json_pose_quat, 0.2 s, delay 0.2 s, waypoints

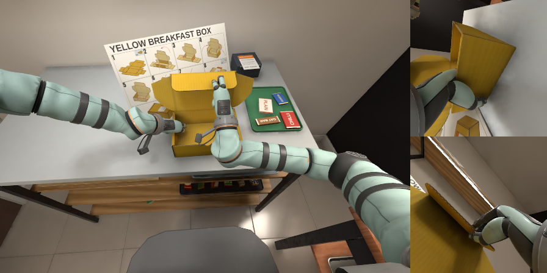R 535 -70 1069, 98 1 -20, 20 0 98, 5, tips 15 30 105, 20 47 107, 4 48 105. L 520 76 880, 51 6 -86, -12 99 0, 8, tips 10 -31 104, 18 -51 104, 4 -52 106. Base. Camera 111 -6 1402, 58 -4 -81, -7 -100 1
{"right": {"position": [0.535, -0.070, 1.069], "rotation": [0.445, 0.546, 0.550, 0.448], "gripper": 0.005, "thumb": [0.015, 0.030, 0.105], "index": [0.020, 0.047, 0.107], "middle": [0.004, 0.048, 0.105]}, "left": {"position": [0.520, 0.076, 0.880], "rotation": [0.268, -0.059, 0.961, 0.017], "gripper": 0.008, "thumb": [0.010, -0.031, 0.104], "index": [0.018, -0.051, 0.104], "middle": [0.004, -0.052, 0.106]}, "base": [0.000, 0.000, 0.000]}

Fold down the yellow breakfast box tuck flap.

{"right": {"position": [0.485, -0.067, 1.099], "rotation": [0.434, 0.555, 0.559, 0.437], "gripper": 0.033, "thumb": [0.013, 0.014, 0.105], "index": [0.019, 0.065, 0.104], "middle": [0.004, 0.063, 0.105]}, "left": {"position": [0.520, 0.078, 0.882], "rotation": [0.274, -0.058, 0.960, 0.017], "gripper": 0.027, "thumb": [0.011, -0.021, 0.104], "index": [0.018, -0.061, 0.105], "middle": [0.004, -0.059, 0.105]}}
